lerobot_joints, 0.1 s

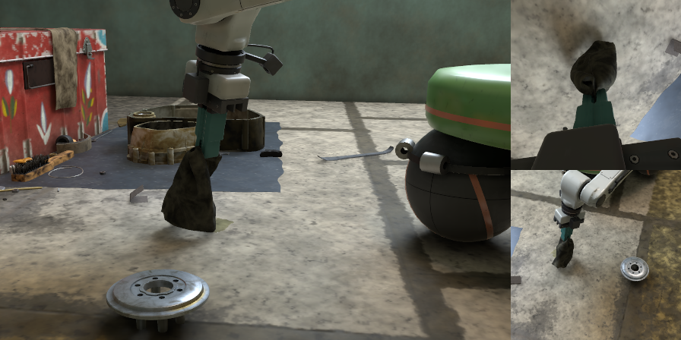R joints 64 7 7 73 -5 -66 -71, 411 -444 137, 1 -23 -97, 4 -97 23, 4. Torso joints 13. Camera 902 277 326, -61 -75 -25, -78 63 1
{"j1.pos": 63.7, "j2.pos": 6.6, "j3.pos": 6.6, "j4.pos": 72.6, "j5.pos": -5.0, "j6.pos": -66.5, "j7.pos": -71.0, "grip.pos": 4, "t1.pos": 13.0}

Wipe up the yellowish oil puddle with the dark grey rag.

{"j1.pos": 66.6, "j2.pos": 7.5, "j3.pos": 8.8, "j4.pos": 63.8, "j5.pos": -6.3, "j6.pos": -55.3, "j7.pos": -72.7, "grip.pos": 1, "t1.pos": 13.0}
